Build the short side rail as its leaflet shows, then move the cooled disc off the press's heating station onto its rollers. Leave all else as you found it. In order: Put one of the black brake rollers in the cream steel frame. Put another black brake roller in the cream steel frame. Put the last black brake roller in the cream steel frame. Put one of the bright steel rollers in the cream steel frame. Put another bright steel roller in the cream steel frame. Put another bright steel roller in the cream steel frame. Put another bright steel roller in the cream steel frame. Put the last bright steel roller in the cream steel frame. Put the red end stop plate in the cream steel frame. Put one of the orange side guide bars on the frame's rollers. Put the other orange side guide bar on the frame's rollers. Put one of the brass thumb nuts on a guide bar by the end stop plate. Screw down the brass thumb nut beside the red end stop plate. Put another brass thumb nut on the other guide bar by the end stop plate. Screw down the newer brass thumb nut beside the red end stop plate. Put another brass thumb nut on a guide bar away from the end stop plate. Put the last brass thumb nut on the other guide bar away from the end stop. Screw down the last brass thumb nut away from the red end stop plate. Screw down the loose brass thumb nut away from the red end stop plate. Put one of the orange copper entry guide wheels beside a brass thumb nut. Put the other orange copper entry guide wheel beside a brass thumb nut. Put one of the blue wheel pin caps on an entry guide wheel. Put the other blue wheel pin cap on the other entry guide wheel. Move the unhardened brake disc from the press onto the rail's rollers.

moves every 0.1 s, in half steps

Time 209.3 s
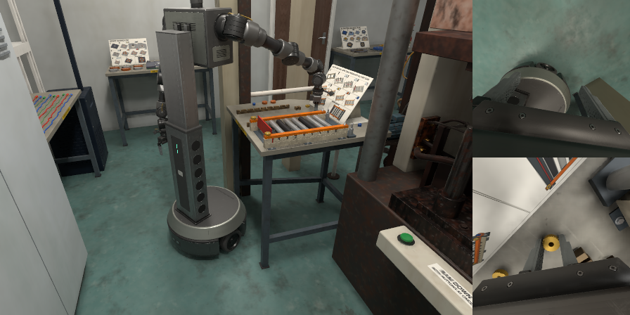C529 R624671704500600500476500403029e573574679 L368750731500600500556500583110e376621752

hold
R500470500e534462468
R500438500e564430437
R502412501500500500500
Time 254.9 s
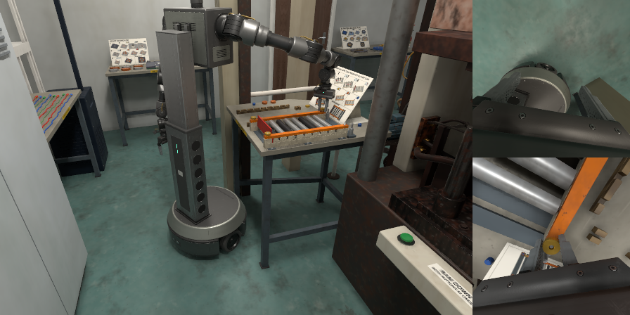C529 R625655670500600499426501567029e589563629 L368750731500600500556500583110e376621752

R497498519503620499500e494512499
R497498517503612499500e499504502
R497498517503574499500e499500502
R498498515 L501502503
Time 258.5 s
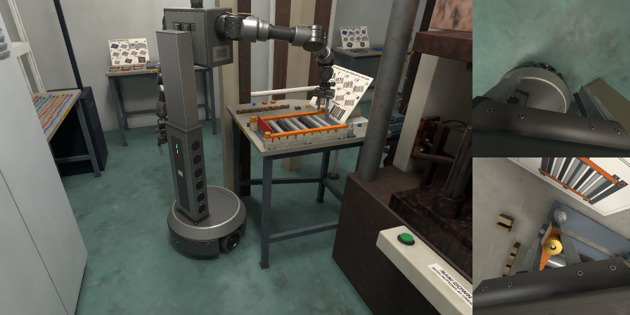C529 R625655672500600500584500446036e593548634 L368750731500600500556500583110e376621752

R496498507502560501500
R494498506502606501500
R488498509502616501500 L500502500
R485498510502620501500
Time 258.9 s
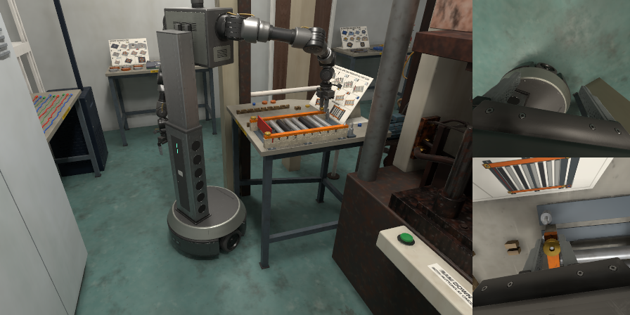C529 R627655671501600500529499404029e592550633 L368750731500600500556500583110e376621752

R484498512503620504500
R485498515503618504500
R484498516503616502500
R486498517504618502500
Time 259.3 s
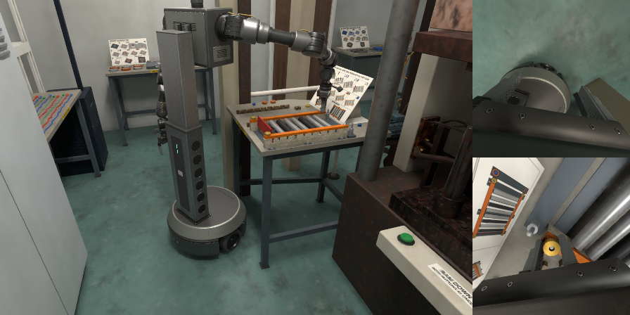C529 R626655670501600499448500414029e591555630 L368750731500600500557500582110e376621752

R488498518504618502500e497516501
R489498519504618502500e496514500
R488498521504618502500e496516500
R490498522504618500500
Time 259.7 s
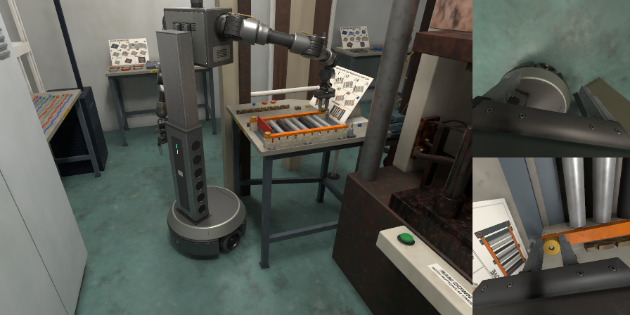C529 R626655670501600499402500481029e591558630 L368750731500600500556500583110e376621752

R493498521504616500500
R493498521504620500500
R496498520504620500500
R496498520504618500500
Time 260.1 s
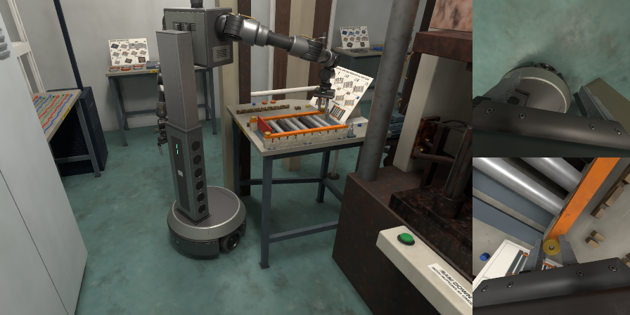C529 R625655670500600499420501560028e590562629 L368750731500600500556500583110e376621752

R497498519504618500500
R498498520503618499500
R499498518503610499500e496510503
R499498518503570499500
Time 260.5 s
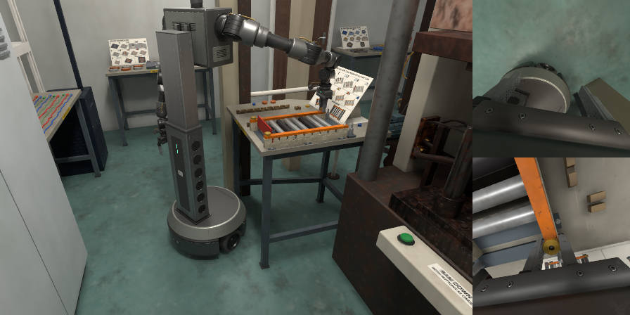C529 R625655671500600499485501599028e589565629 L368750731500600500556500583110e376621752

R498498515503530499500
hold
hold
R499500502500500500500
hold
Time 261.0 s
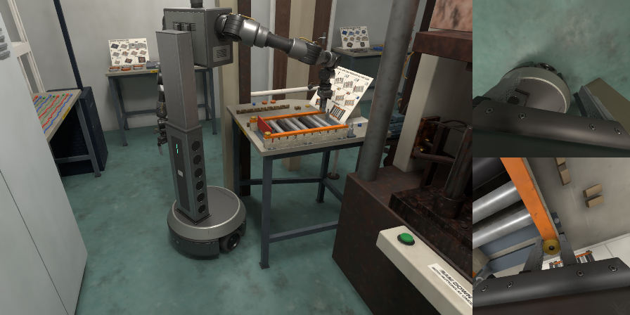C529 R625655671500600499490501600028e589565629 L368750731500600500556500583110e376621752

hold
R500500504
R500500500500500500500
hold
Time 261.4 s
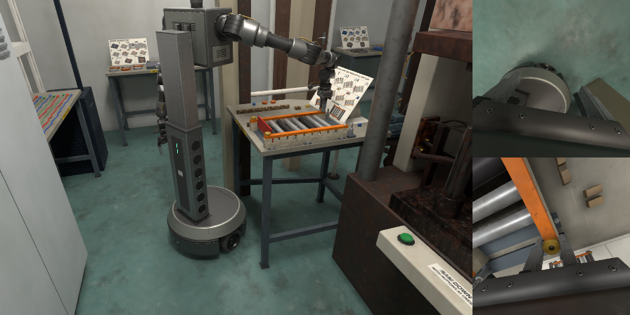C529 R625655671500600499490501599028e589565629 L368750731500600500556500583110e376621752

hold
hold
R500500500501494498510
R501498507503454499506
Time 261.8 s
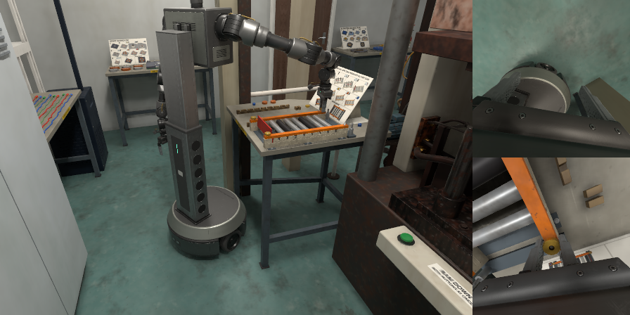C529 R625655671500600499488501599028e589565628 L368750731500600500556500583110e376621752

R499498513503408499500
R499498513500384500500
R498500508500378500500
R499500511502378501500
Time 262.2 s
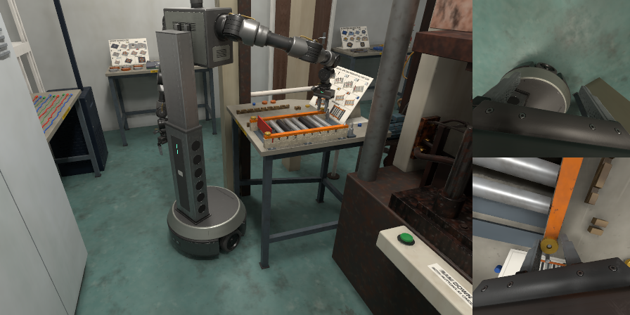C529 R625655671500600500424500565035e589563629 L368750731500600500557500582110e376621752

R497498510502394501464
R498498508500474500500e501492503
R492498510502562501500e498504499
R492498510502612501500e497512501
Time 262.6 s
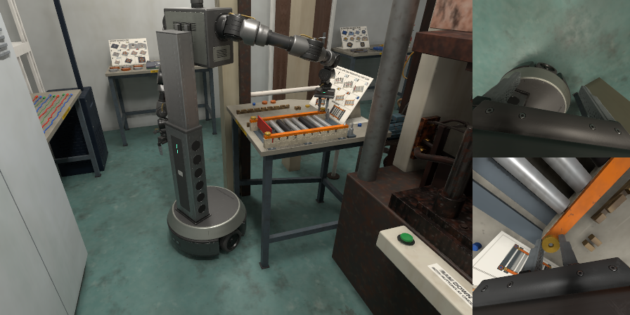C529 R626655671500600500412501547028e590561629 L368750731500600500557500583110e376621752

R491498511502624501500
R491498511502626501500
R491498513502620501500
R491498513502578501500
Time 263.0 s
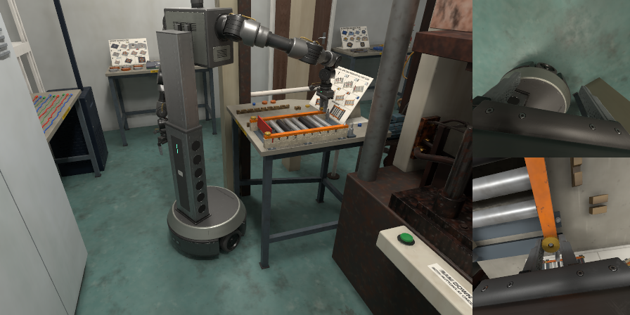C529 R626655671500600499478501598028e589565629 L368750731500600500556500583110e376621752

hold
R490498515
R490498515502502501500
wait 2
R496498503500500500500
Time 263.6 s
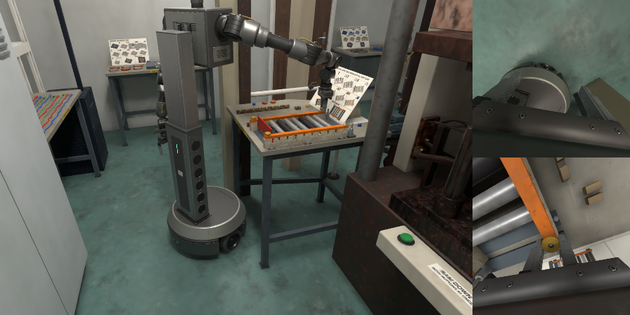C529 R626655671500600499491501600028e589565629 L368750731500600500556500583110e376621752

hold
hold
R497498505
R500500500500500500500
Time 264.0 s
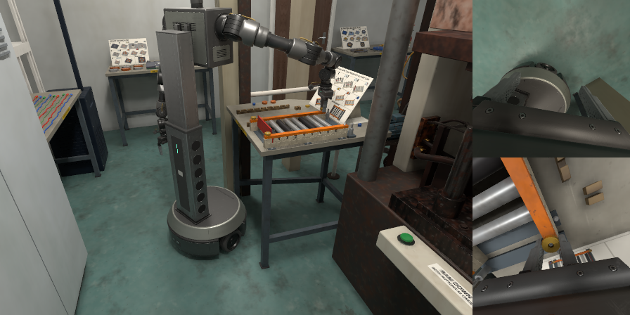C529 R626655671500600499490501600028e589565629 L368750731500600500556500583110e376621752

hold
hold
hold
hold
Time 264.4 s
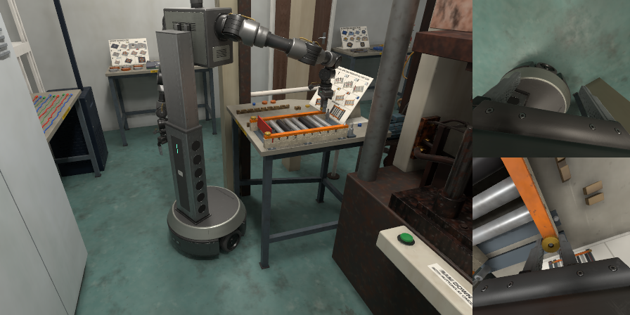C529 R626655671500600499490501599028e589565629 L368750731500600500556500583110e376621752

hold
hold
hold
R494500506502454501510
R490498513502406501506
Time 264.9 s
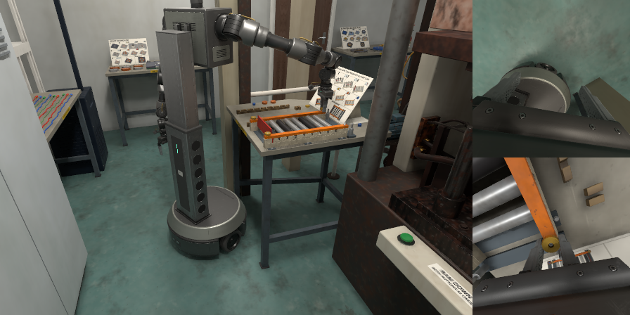C529 R626655671500600500479500598028e589565629 L368750731500600500556500583110e376621752

R490498513502380501500
R496498507500378500500 L498500499
R497498510502374501500
R498498508500390500465
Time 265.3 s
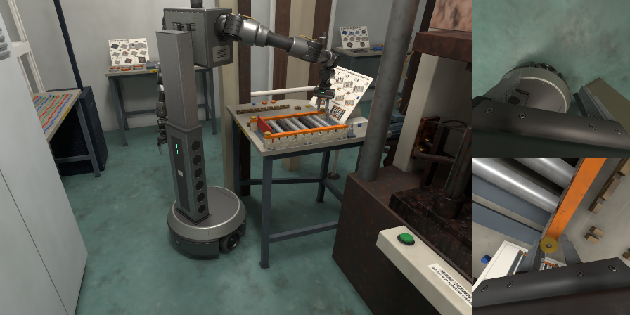C529 R625655672500600500412500547035e590562629 L368750731500600500557500582110e376621752

R498498508500472500500
R493498512502556501500e499504502
R493498512502604501500e496512503
R491498511502616501500e496514500
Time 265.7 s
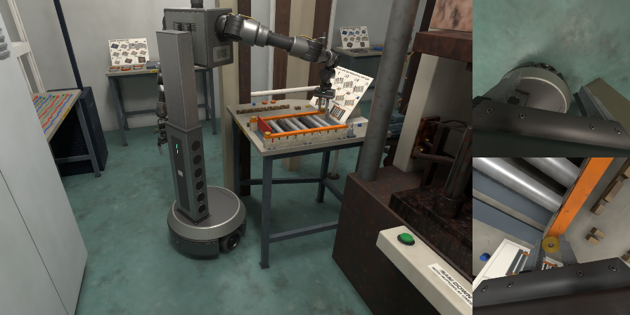C529 R626655671500600500421500562028e589563629 L368750731500600500557500582110e376621752

R491498511502616501500e496514500
R491498513502610501500
R491498513502570501500
R490498515502530501500
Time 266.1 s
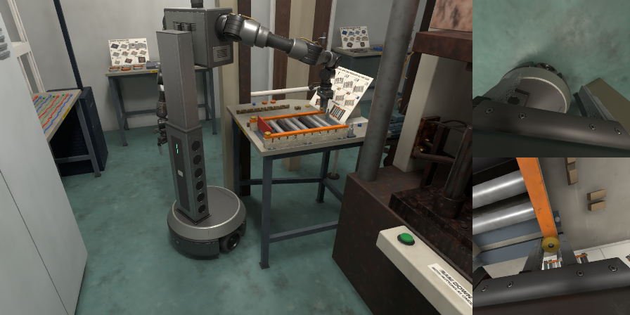C529 R626655671500600499479501598028e589565629 L368750731500600500556500583110e376621752

hold
R490498515
hold
R498498503500500500500
hold
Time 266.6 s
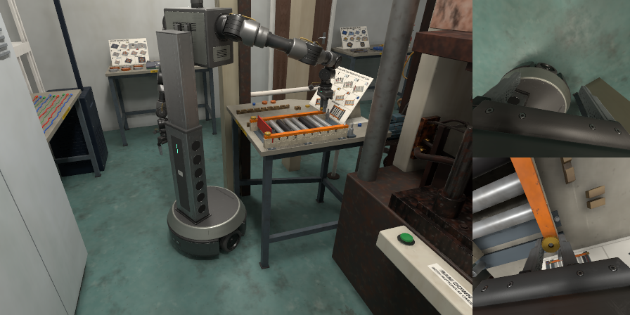C529 R626655671500600499482501598028e589565629 L368750731500600500556500583110e376621752

hold
R497498505
R500500500500500500500
hold
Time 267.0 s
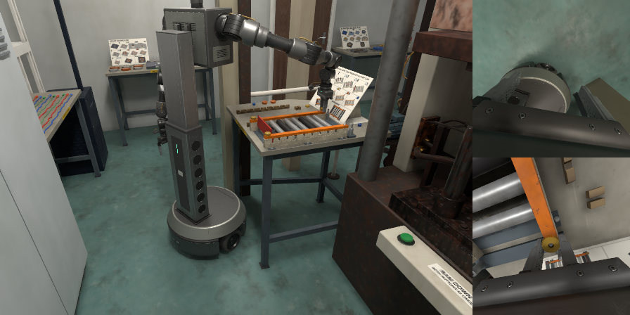C529 R626655671500600500481501598028e589565629 L368750731500600500556500583110e375621752

hold
hold
hold
hold
hold
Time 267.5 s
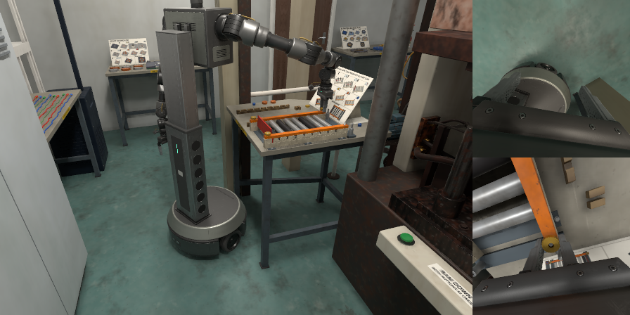C529 R626655671500600499481501598028e589565629 L368750731500600500556500583110e375621752

hold
R494500506502454501510
R491498511502404501506
R490498513502380501500
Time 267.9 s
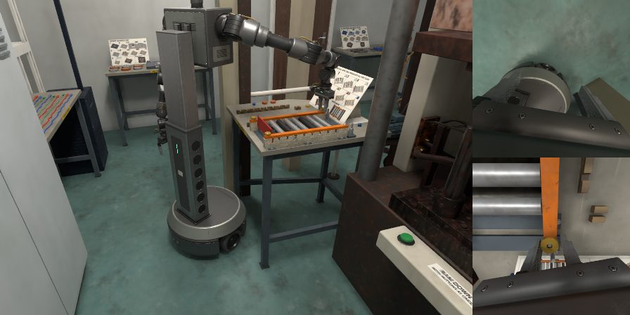C529 R625655671500600500442500582036e589564629 L368750731500600500556500583110e376621752

R495498509500376500500
R497498514502376501500
R498498508500390500465
R498498508500470500500
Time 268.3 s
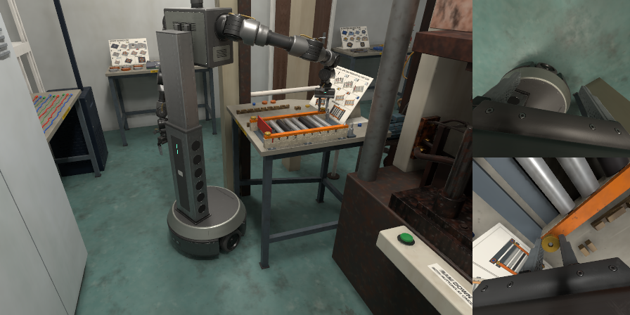C529 R626655672500600499402500518029e590561630 L368750731500600500557500582110e376621752

R492498510502554501500e498502499
R492498510502602501500
R492498510502614501500 L497502501
R490498510502616501500
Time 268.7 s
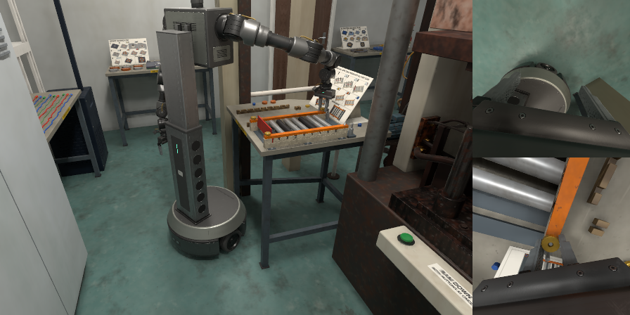C529 R626655671500600499436501577028e589563629 L368750731500600500556500583110e376621752

R490498510502608501500
R489498512502570501500
hold
hold
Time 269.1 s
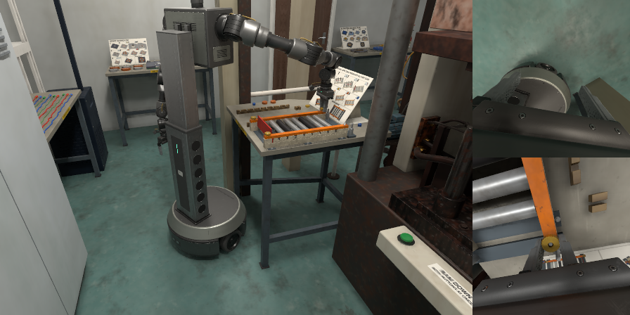C529 R626655671501600499471501596028e589565629 L368750731500600500556500583110e376621752

hold
R496496503500500500500
hold
hold
hold
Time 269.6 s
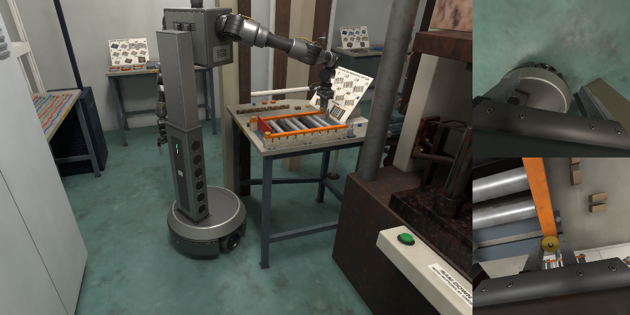C529 R626655671501600499471501596028e589565629 L368750731500600500556500583110e375621752

R497498501500500500500
hold
hold
hold
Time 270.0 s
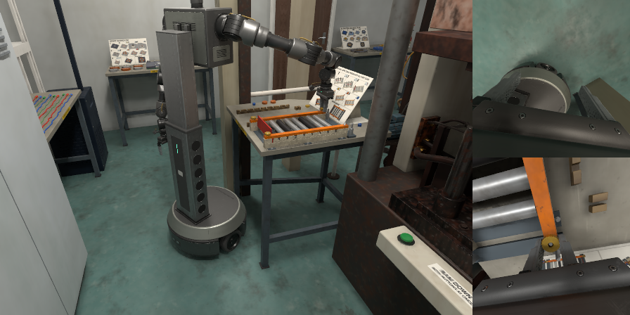C529 R626655671501600499470501596028e589565629 L368750731500600500556500583110e375621752

R500498500500500500500
hold
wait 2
R494498506502454501510
R489498512502406501506
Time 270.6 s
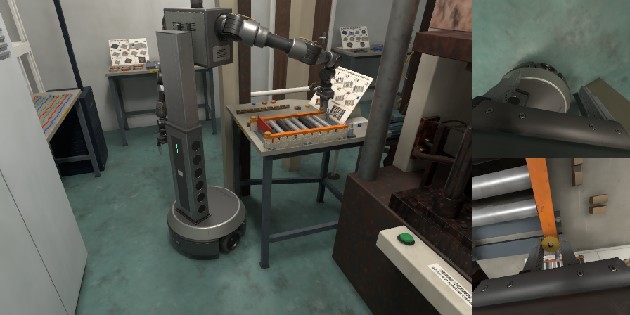C529 R626655671501600500460500592029e589565629 L368750731500600500556500583110e375621752

R489498512502380501500
R494498506500376500500
R498498508500376500500 L500500500500498500500
R498498508500394500464
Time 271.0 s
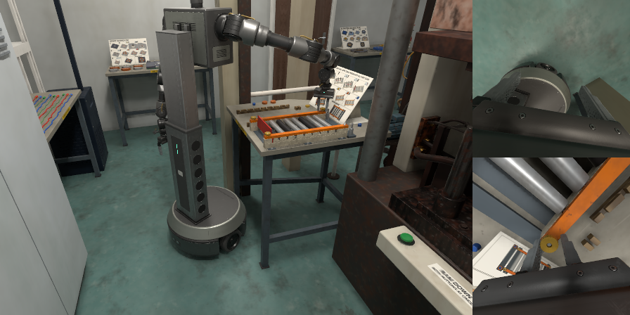C529 R625655672500600500404500529035e589562629 L368750731500600500556500583110e376621752

R496498507500474500500
R493498508502564501500e499504502
R494498506502612501500
R492498507502624501500
